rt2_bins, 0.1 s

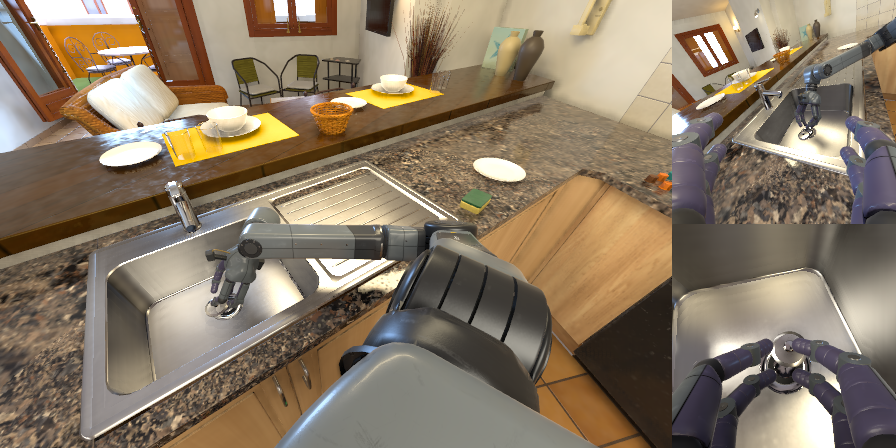R 604 -257 800, 34 46 -82, 80 -60 0, 23, tips 22 -22 176, 22 20 176, -22 20 176, -22 -20 176. L 601 110 1103, 17 -94 -29, -94 -7 -34, 151, tips 22 88 176, 22 -88 176, -22 -88 176, -22 88 176. Camera 96 -71 1446, 41 -63 -66, -84 -55 0

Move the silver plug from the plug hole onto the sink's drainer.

0 133 132 131 128 126 128 174 128 128 128 128 128 128 128 128 128 128 128 128 128 128 128 128 128 128 0 128 128 128 128 128 128 128 128 128 128 128 128
